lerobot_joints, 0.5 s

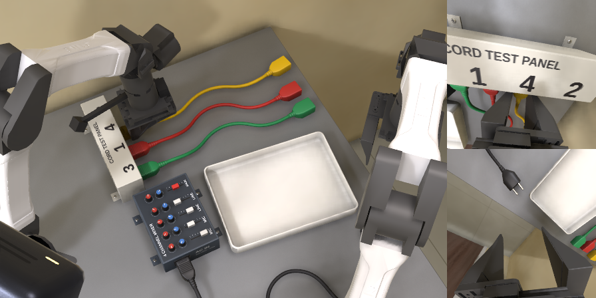R joints 1 26 73 81 89 -1, 400 -292 118, -1 2 -100, -3 100 2, 75. L joints 20 20 103 55 88 -28, 367 207 27, 3 -5 -100, 74 67 -1, 25. Camera -198 -225 1120, 46 19 -87, 33 -94 -3
{"right_j1.pos": 0.8, "right_j2.pos": 25.9, "right_j3.pos": 73.4, "right_j4.pos": 81.3, "right_j5.pos": 88.9, "right_j6.pos": -0.8, "right_grip.pos": 100, "left_j1.pos": 19.6, "left_j2.pos": 19.7, "left_j3.pos": 102.6, "left_j4.pos": 55.1, "left_j5.pos": 88.1, "left_j6.pos": -28.1, "left_grip.pos": 33}

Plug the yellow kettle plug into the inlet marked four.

{"right_j1.pos": 0.8, "right_j2.pos": 25.9, "right_j3.pos": 73.4, "right_j4.pos": 81.3, "right_j5.pos": 88.9, "right_j6.pos": -0.8, "right_grip.pos": 100, "left_j1.pos": 18.6, "left_j2.pos": 19.7, "left_j3.pos": 102.5, "left_j4.pos": 54.8, "left_j5.pos": 88.1, "left_j6.pos": -23.8, "left_grip.pos": 19}
